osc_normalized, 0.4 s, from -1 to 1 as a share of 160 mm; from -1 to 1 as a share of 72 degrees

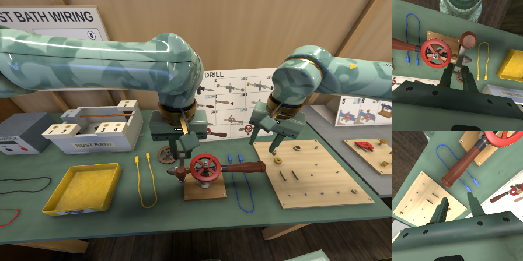R 387 -263 164, 0 1 -100, 66 75 1, 46. L 381 -24 190, -2 2 -100, 14 99 2, 23. Base. Head -12 44. Camera 168 -18 475, 70 -14 -70, -20 -98 0

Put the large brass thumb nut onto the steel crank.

[0.046, -0.588, -0.157, -0.002, -0.002, 0.142, 0.17, -0.037, -0.298, -0.139, 0.000, 0.000, 0.000, 0.74, 0.000, 0.000, 0.000, 0.000, 0.000]
